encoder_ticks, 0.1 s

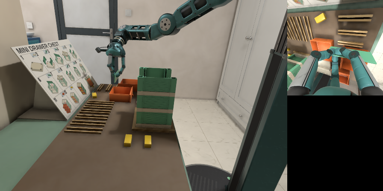R joints 10 51 36 56 -96 93, 603 41 111, -11 29 -95, -16 -95 -27, 0, tips 0 -6 151, 6 3 151, -9 5 152. Torso joints 684. Base. Camera 138 769 345, 35 -86 -38, -92 -40 5
2159,2625,2463,2681,958,3110,0,0,-6,151,6,3,151,-9,5,152,684,0,0,2048

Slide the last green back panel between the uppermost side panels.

2159,2631,2441,2680,967,3097,29,0,16,136,-22,-13,126,23,-13,125,708,0,0,2048
